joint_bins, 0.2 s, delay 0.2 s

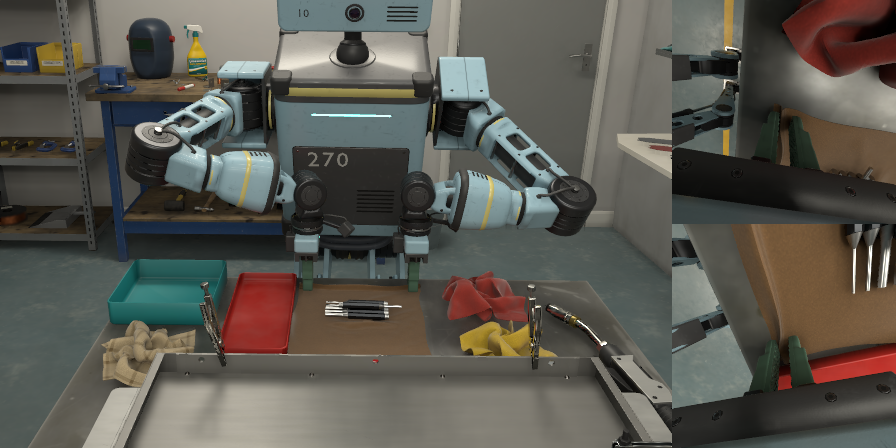R joints 108 26 -111 131 -108 75 17, 298 -85 14, 0 0 -100, 100 1 0, 13. L joints 78 40 -82 137 -118 98 2, 292 139 14, 0 0 -100, 100 0 0, 14. Torso joints 446. Base. Camera 1607 13 659, -93 -3 -36, -3 100 1

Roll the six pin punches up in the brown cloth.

128 128 128 127 128 128 127 13 128 128 128 127 128 128 127 16 128 128 128 128
